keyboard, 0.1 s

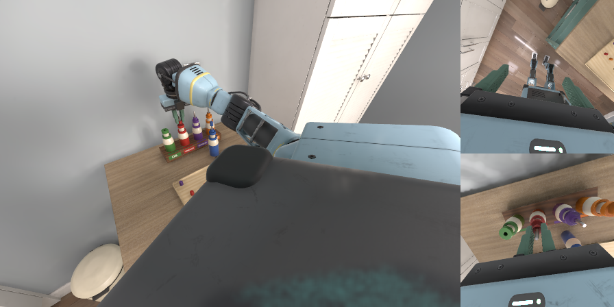R -227 368 635, -7 99 12, 81 -1 59, 16. L -319 147 -52, 0 100 0, 50 0 87, 110. Base. Head -60 42. Camera 1421, 0 67 74, 100 0 0

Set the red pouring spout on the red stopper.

R> f7 x16
